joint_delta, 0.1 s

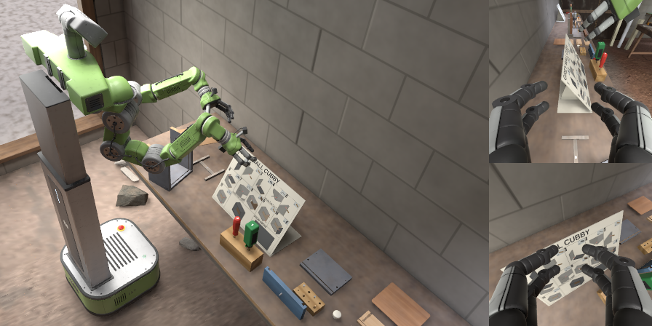R joints 51 -13 79 78 58 -123 120, 454 -550 1153, 61 -36 -70, -50 -87 0, 35, tips 18 -26 146, 18 26 146, -18 26 147, -18 -25 147. L joints -30 20 64 28 82 -94 60, 527 -287 1135, -4 -89 -46, -100 5 -1, 71, tips 18 44 146, 18 -43 146, -18 -43 146, -18 43 146. Torso joints 724. Base. Camera -520 -1472 2340, 53 51 -67, 75 -66 8

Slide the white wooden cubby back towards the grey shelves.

R504501501497506499496501t500501500i500501500r500500500 L498499501501498501501501t500500500m500500500 B515526499
